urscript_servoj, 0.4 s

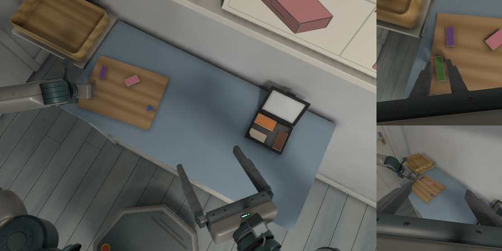R joints 73 21 -32 139 -107 89 49, 467 41 411, 39 81 -45, 85 -50 -17, 128. L joints 78 95 -96 127 -126 68 78, 447 584 45, 35 26 -90, 59 -81 0, 33. Torso joints 656. Base. Camera 368 23 1045, 20 17 -97, 64 -77 0
servoj([1.2792, 0.3600, -0.5643, 2.4267, -1.8718, 1.5583, 0.8555]) # right
rq_move(0) # right
servoj([1.3645, 1.6555, -1.6683, 2.2246, -2.2067, 1.1951, 1.3694]) # left
rq_move(189) # left
set_torso([0.656])
set_base([0.000, 0.000, 0.0000])

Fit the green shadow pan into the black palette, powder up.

servoj([1.3442, 1.6473, -1.6860, 2.2171, -2.2355, 1.1703, 1.3907]) # left
set_base([0.000, 0.000, -0.0001])
